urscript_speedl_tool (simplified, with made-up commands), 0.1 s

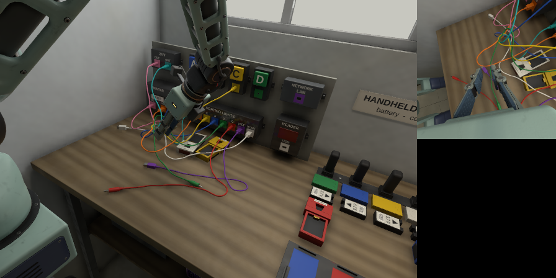R -103 362 628, -45 83 34, 59 -1 81, 25. Base. Camera 1307, 4 52 86, 100 -8 0

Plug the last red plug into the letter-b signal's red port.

speedl(in_tool([0.002, -0.201, 0.132, 0.65, -0.04, -1.04]), a=5)
rq_move(203)
set_base([0.000, 0.000, 0.00])
